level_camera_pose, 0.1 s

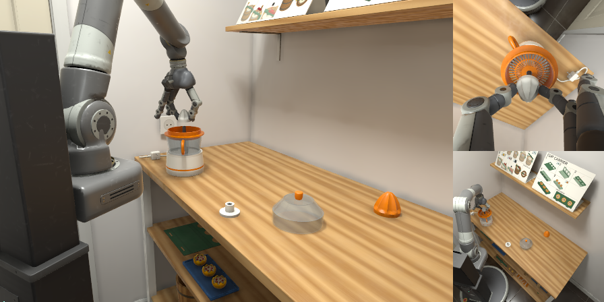R -159 210 1279, 7 99 12, -88 1 47, 39, tips 0 -33 176, 30 105 172, 0 29 178, -30 95 176. Camera 434, 0 26 96, 100 -1 0
R460552570507599512412501547039t500500500i500500500m500500500r500500500

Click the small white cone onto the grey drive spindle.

R459553570507599512412500547024t500514496i500504497m500479493
